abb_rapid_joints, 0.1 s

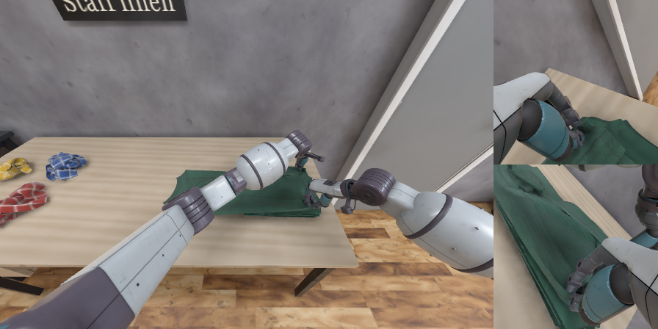R joints 38 64 -31 123 55 -56 12, 581 -277 866, 0 0 -100, 84 54 0, 0, tips 24 56 150, 35 69 153, 6 66 152. L joints 77 -1 -61 71 26 -69 33, 800 -267 864, 1 -1 -100, -88 47 -1, 0, tips 24 -54 150, 29 -74 156, 6 -70 154. Torso joints 483. Base. Head 0 43. Camera 196 0 1452, 73 0 -68, 0 -100 0
T_ROB_R: MoveAbsJ [38.4,64.4,-30.8,123.0,55.4,-56.3,11.7], vmax, fine, tool0;
T_ROB_R: g_MoveTo 0.0;
T_ROB_R: Set_thumb [23.6,55.9,149.6];
T_ROB_R: Set_index [35.4,69.5,153.4];
T_ROB_R: Set_middle [5.9,66.3,152.1];
T_ROB_L: MoveAbsJ [76.7,-1.4,-61.1,71.4,26.3,-68.6,32.7], vmax, fine, tool0;
T_ROB_L: g_MoveTo 0.0;
T_ROB_L: Set_thumb [24.3,-53.8,150.4];
T_ROB_L: Set_index [28.7,-74.2,155.6];
T_ROB_L: Set_middle [6.1,-70.4,154.4];
Set_torso [482.8];
Set_base [0.0,0.0,0.0];
Set_head [0.0,43.0];

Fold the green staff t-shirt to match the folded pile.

T_ROB_R: MoveAbsJ [38.2,64.4,-30.9,122.7,55.4,-55.8,11.5], vmax, fine, tool0;
T_ROB_R: Set_thumb [25.9,81.9,136.5];
T_ROB_R: Set_index [29.4,48.2,143.6];
T_ROB_R: Set_middle [6.5,58.6,148.1];
T_ROB_L: MoveAbsJ [76.5,-1.6,-61.3,70.9,26.0,-68.2,32.7], vmax, fine, tool0;
T_ROB_L: Set_thumb [26.4,-83.4,135.2];
T_ROB_L: Set_index [28.8,-46.3,143.3];
T_ROB_L: Set_middle [6.9,-58.4,148.0];
Set_base [-0.1,0.0,0.0];
Set_head [0.0,42.9];
